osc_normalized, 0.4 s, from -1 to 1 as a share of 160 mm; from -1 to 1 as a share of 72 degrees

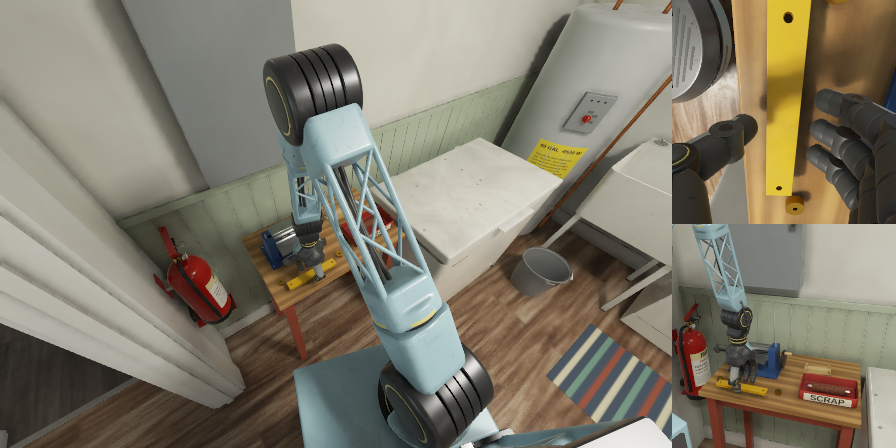R 562 127 44, 0 0 -100, 95 31 0, 49, tips 0 -37 176, 30 36 178, 0 35 178, -30 35 178. Camera 16 183 916, 64 -18 -75, -27 -96 0

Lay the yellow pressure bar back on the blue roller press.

[0.001, 0.001, -0.054, 0.000, 0.000, 0.000, 0.35, 0.000, 0.000, 0.000, 0.000, 0.000, 0.000, 0.000, 0.000, 0.000, 0.000, 0.000, 0.000]
